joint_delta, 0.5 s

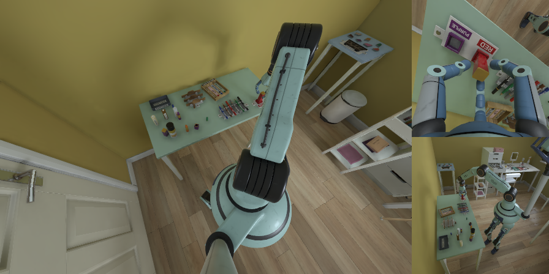R joints 65 55 71 7 52 -144, 240 -573 83, -1 0 -100, 28 96 0, 42, tips 0 -29 146, 25 14 146, -25 15 146. Torso joints 291. Base. Camera 18 165 744, 34 -33 -88, -70 -72 0

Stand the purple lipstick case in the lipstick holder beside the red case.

R461353719522356563501t500500500i500500500m499501500
